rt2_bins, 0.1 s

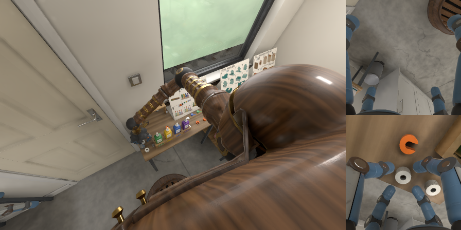R 532 -43 834, 0 0 -100, -93 36 0, 56, tips 0 -37 179, 39 0 178, 0 39 179, -38 0 179. L 366 516 1193, 0 0 -100, 0 -100 0, 195, tips 0 110 179, 110 0 179, 0 -110 179, -110 0 179. Base. Head -35 55. Camera 95 -38 1737, 47 -33 -82, -57 -82 0

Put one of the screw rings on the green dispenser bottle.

0 128 128 125 128 128 128 193 128 129 128 127 128 128 128 127 128 129 128 128 128 128 128 128 128 128 0 128 128 128 128 128 128 128 128 128 128 128 128 128 128 128 128 128
